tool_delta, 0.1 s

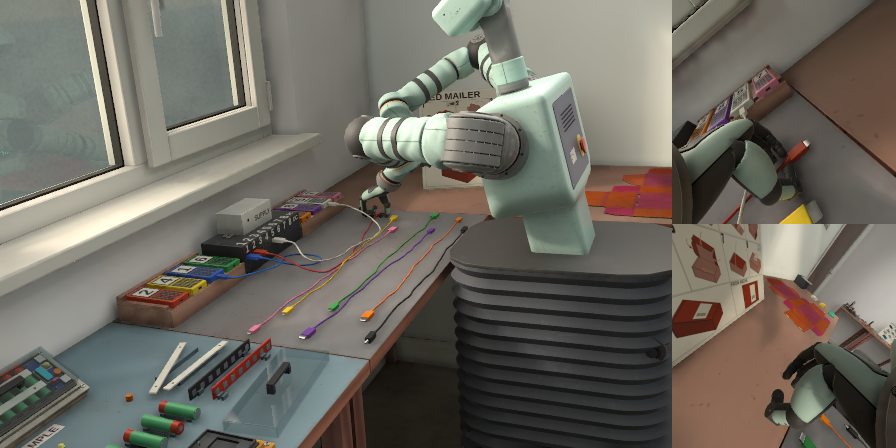R 232 473 1936, 4 98 17, 97 0 -25, 9, tips 15 24 90, 14 55 91, 6 36 62. L 60 576 1848, 7 98 16, 93 -1 -36, 6, tips 14 -25 90, 15 -51 91, 6 -36 62. Base. Camera 573, -2 30 95, 100 8 0

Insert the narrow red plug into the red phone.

R500499500t500500500i499501500m500500500 L499500503500500500501t500503500i501505500m500500499 B500500500
